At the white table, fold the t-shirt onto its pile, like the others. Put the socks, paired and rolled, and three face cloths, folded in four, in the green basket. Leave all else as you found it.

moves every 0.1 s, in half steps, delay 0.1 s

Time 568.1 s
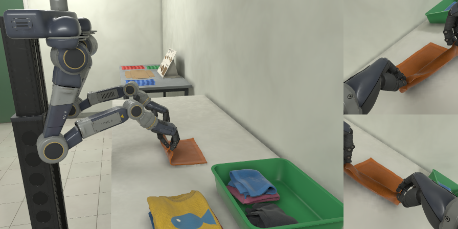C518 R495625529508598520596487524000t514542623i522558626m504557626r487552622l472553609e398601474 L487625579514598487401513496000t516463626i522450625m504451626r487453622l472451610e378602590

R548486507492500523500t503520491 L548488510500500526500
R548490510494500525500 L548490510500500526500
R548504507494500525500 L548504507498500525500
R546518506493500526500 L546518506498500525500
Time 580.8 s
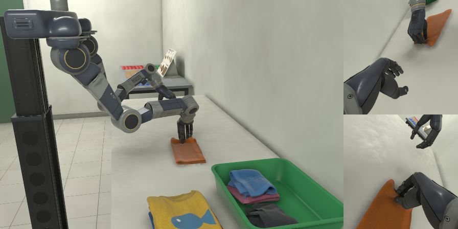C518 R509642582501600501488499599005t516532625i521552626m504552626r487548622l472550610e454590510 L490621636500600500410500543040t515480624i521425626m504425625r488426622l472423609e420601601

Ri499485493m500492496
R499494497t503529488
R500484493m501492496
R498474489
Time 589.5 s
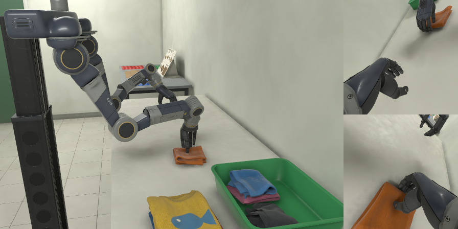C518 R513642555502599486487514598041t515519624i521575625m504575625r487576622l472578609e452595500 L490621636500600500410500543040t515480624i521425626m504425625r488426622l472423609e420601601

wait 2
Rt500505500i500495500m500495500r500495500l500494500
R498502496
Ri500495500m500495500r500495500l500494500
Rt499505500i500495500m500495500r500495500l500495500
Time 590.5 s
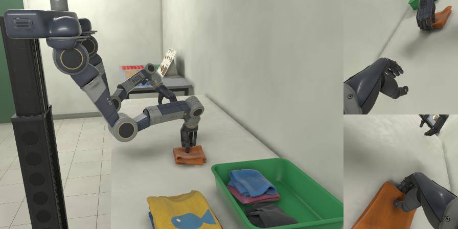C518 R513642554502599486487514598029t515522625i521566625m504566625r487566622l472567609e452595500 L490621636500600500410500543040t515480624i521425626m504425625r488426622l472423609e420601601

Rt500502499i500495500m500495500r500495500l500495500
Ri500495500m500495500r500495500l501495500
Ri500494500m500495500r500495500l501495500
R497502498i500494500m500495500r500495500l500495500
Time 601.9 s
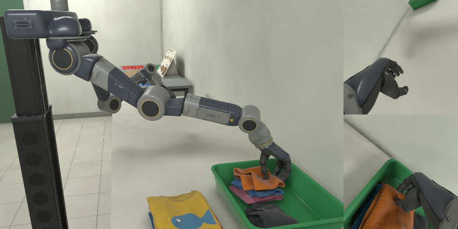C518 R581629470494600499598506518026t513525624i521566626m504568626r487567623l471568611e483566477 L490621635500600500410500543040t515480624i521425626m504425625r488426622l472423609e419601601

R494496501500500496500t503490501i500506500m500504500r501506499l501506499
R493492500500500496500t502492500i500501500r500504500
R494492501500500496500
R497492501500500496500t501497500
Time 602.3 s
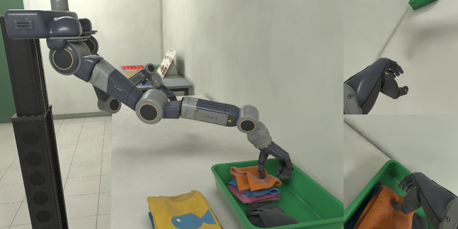C518 R580628470497600499598503519044t516516624i521576626m504576626r488575622l472577609e481569478 L490621636500600500410500543040t515480624i521425626m504425625r488426622l472423609e419601601

R497490501502500497500
R497490501502500497500t501499500
Rt500501500
hold
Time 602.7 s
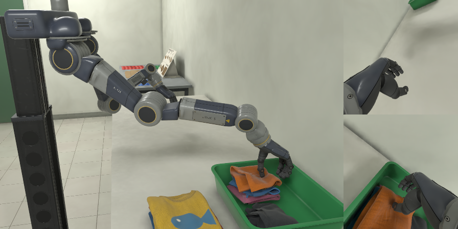C518 R581626470499600500598501519046t516515624i521575626m504576626r488576622l472577609e480571478 L491621635500600500410500543040t515480624i521425626m504425625r488426622l472423609e419601601

Rt500502500
hold
R497494498t500502501
R495480497t500502501
R492466497499500502500t500502500
R492460497498500503500
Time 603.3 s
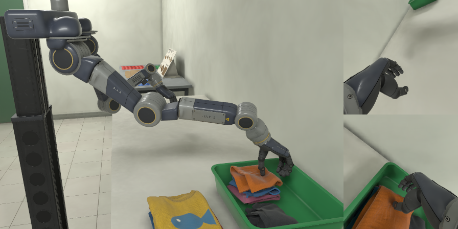C518 R580623470499600500598501519043t516517625i521575626m504576626r488576622l472577609e479571478 L491621635500600500410500543040t515480624i521425626m504425625r488426622l472423609e419601601

R492458495500502504500
R484454488499502509500t499500500
R477450481498500515500
R472448477495500518500
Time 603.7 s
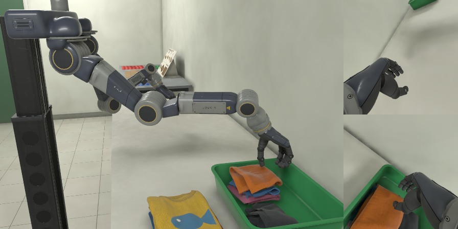C518 R578614468494600499598506518042t515518624i521575626m504576626r488576622l472577609e480570478 L490621636500600500410500543040t515480624i521425626m504425625r488426622l472423609e419601601

R473450478496500517500
R483470486498500511500
hold
hold
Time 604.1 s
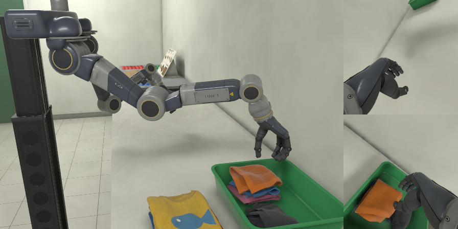C518 R573606464484599497597516518042t515518625i521575626m504576626r488576622l472577609e483566476 L490621635500600500410500543040t515480624i521425626m504425625r488426622l472423609e419601601

R497498501
hold
R496496500t500496500i500504500m500504500r500504500l500504500
R483492496500502496500t500488500i500512500m500512500r500512500l500512500
R468486494502506489500t500483500i500517500m500517500r500516500l501514498
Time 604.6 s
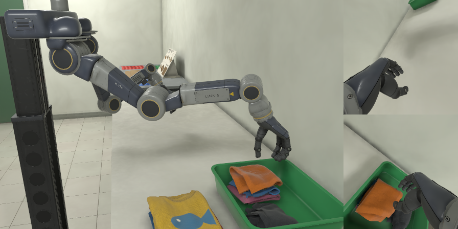C518 R573606464484599497597517518043t515518625i521576626m504576626r488577622l472578609e483566476 L491621635500600500410500543040t515480624i521425626m504425625r488426622l472423609e419601601

R454480494501508487500r500513500
R447478494501508484500l500505498e456562521
R440480493500510481500
R435480494500510481500
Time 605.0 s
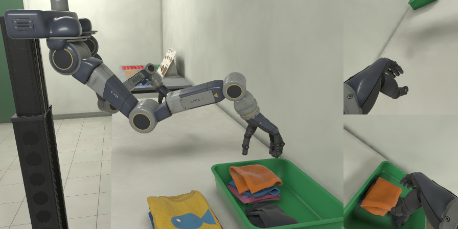C518 R565602463494600498599506512076t515501625i521593626m504593626r488593622l473590609e474579479 L490621635500600500410500543040t515480624i521425626m504425625r488426622l472423609e419601601

R432480495501512479500
R428484494501512479500
R427486496501512479500
R427488499501512479500
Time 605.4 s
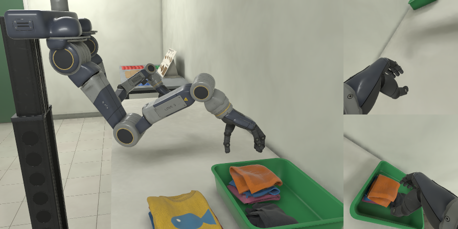C518 R550598461510599498599490504077t515501625i521593626m504593626r488593622l473593608e460592483 L490621635500600500410500543040t515480624i521425626m504425625r488426622l472423609e420601601

R429492500501510479500
R431494501501510479500
R436496500500510481500
R443498500501510484500
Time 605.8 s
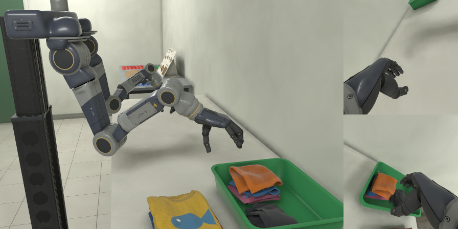C518 R535596461526596497596474495077t515501625i521593626m504593626r488593622l473593608e441601486 L490621636500600500410500543040t515480624i521425626m504425625r488426622l472423609e420601601

R450498501501508487500
R458498502502506489500
R476500501l500502499
hold
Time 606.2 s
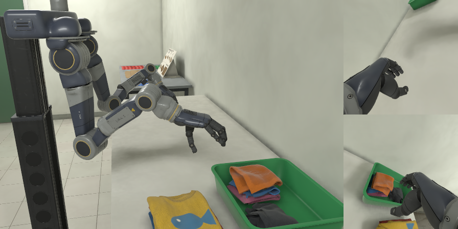C518 R525596462537593496592463489077t515501625i521593626m504593626r488593622l473593608e424605487 L490621636500600500410500543040t515480624i521425626m504425625r488426622l472423609e420601601

R501500498498500499500
hold
R498500499500500500500
hold
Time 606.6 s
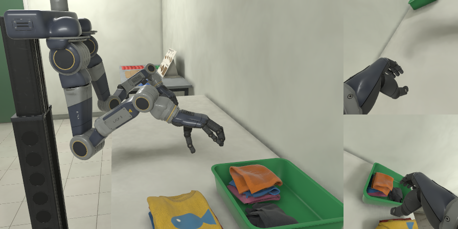C518 R524596462537593495592462488077t515501625i521593626m504593626r488593622l473592608e423605487 L491621636500600500410500543040t515480624i521425626m504425625r488426622l472423609e420601601

hold
hold
R498500499
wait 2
R485498509t500491500i500509500m500509500r500509500l500507497 L493490496t500508500i500492500m500492500r500492500l500492500
R472494522t500487499i500513499m500513500r500510500l499512494 L487480494t500517500i500484500m500484500r500485500l501487500
R466492528r500509499 L485476493t500524500i500477500m500477500r500477500l501482497
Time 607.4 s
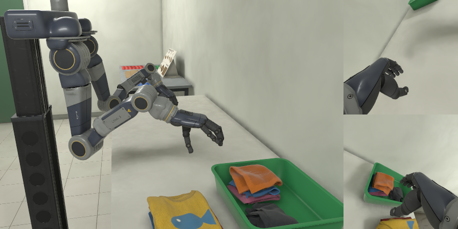C518 R523596462537593495592462488082t515498625i521596626m504595626r488596622l473593608e422605487 L490620635500600500410500543043t515482625i521424626m504423625r488424622l472421609e420601601

R467494526m500505499r500506499l499507496 L487476494t500524498i500479499m500477500r500476500l500483494
R468494527 L490476494t500516498m500484500
R468494527r500502500 L488476492i500493499r500492499l500494497
R469494526 L488476492
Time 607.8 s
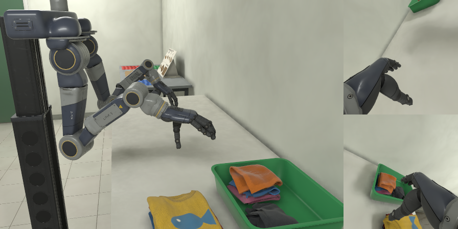C518 R516595469537593495592462488096t515488623i521604625m504606625r487606621l473601604e414605487 L488615634500600500410500543096t515510623i521397625m504396625r488395622l472400604e420601601

R469494526 L487476494
R468494525 L487476494
R467494526 L488478492
R468494527 L488478492
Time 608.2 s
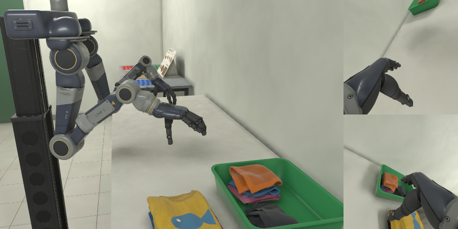C518 R508593475537593495592462488096t515488623i521604625m504606625r487607621l473601604e406604486 L485610632500600500410500543096t515512623i521396625m504394625r488393621l473398603e420601601

R469494526 L488476492
R468494525 L487476494
R468494525 L487476494
R468494527 L488478492
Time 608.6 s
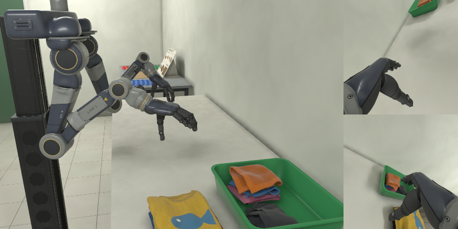C518 R502592481537593495592462488096t515488623i521604625m504606625r487607621l473601604e398602484 L482605631500600500410500543096t515512623i521396625m504394625r488393621l473398603e421601602

R469496526 L488478492
R481496514 L492486495
R493498503
hold
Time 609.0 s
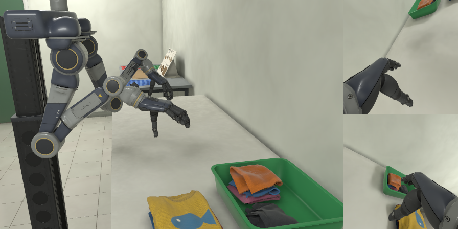C518 R497591486537593495592462488096t515488623i521604625m504606625r487607621l473601604e392601482 L481601630500600500410500543096t515512623i521396625m504394625r488393621l473398603e421600602

hold
hold
hold
hold
